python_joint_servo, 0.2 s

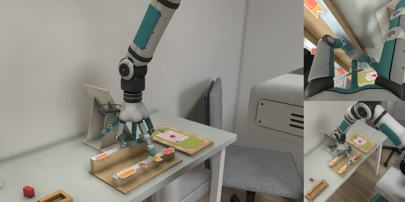R joints -3 55 94 0 31 89, 614 35 52, 0 0 -100, 8 -100 0, 36, tips 0 -26 133, 111 -36 131, 16 21 133, -15 22 133, -113 -36 129. Torso joints 777. Base. Camera -10 630 451, 65 -71 -28, -74 -68 2
arm.servo_j([-0.060, 0.968, 1.636, 0.007, 0.535, 1.546])
arm.gripper.move(0.036)
arm.move_thumb(0.000, -0.026, 0.133)
arm.move_index(0.111, -0.036, 0.131)
arm.move_middle(0.016, 0.021, 0.133)
arm.move_ring(-0.015, 0.022, 0.133)
arm.move_little(-0.113, -0.036, 0.129)
torso.move(0.777)
base.move(0.000, 0.000, 0.000)

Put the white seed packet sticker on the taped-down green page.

arm.gripper.move(0.029)
arm.move_thumb(0.000, -0.022, 0.133)
arm.move_index(0.113, -0.037, 0.129)
arm.move_middle(0.013, 0.017, 0.133)
arm.move_ring(-0.013, 0.017, 0.133)
